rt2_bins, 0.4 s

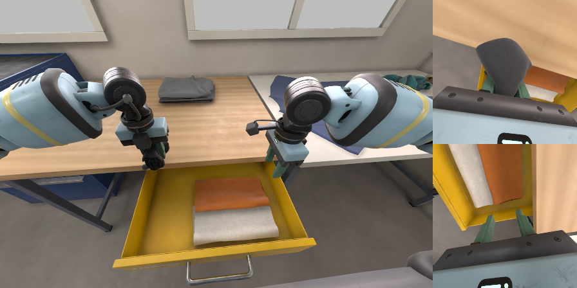R 457 -198 860, 0 1 -100, 100 1 0, 46. L 527 148 867, 1 0 -100, 6 -100 0, 32. Base. Head -6 46. Camera 226 -8 1207, 70 -7 -72, -10 -99 0

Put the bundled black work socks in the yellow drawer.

0 128 128 128 128 128 128 147 86 124 117 129 131 122 183 128 128 128 128 128
